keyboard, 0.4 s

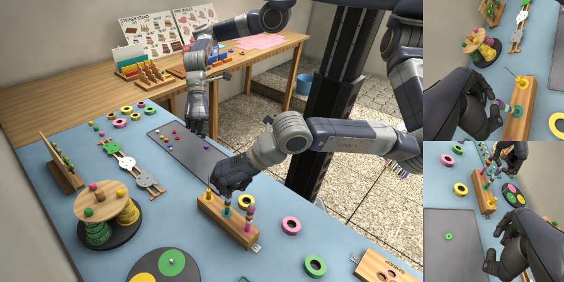R -28 501 677, 0 100 -3, 6 -3 -100, 11, tips 17 28 106, 18 65 108, 7 43 74, -10 40 66, -21 39 60. L 46 499 428, -2 100 0, 100 2 -8, 2, tips 18 -34 106, 18 -57 108, 7 -45 63, -10 -43 56, -22 -42 51. Base. Camera 1444, 0 62 79, 100 0 0

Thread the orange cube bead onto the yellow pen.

R> x1 L> a2 w1 e39 x2
